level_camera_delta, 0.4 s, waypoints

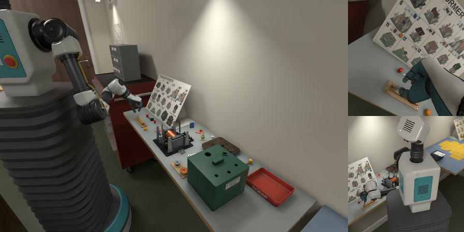R -269 455 1020, 1 100 2, 86 -1 52, 5, tips 15 32 124, 16 62 126, 6 44 74, -10 40 66, -21 39 60. Base. Camera 1333, -1 44 90, 100 3 0

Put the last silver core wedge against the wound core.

R500527500499500500495t500504500i500494500m500500500r500500500l500500500 B500500500
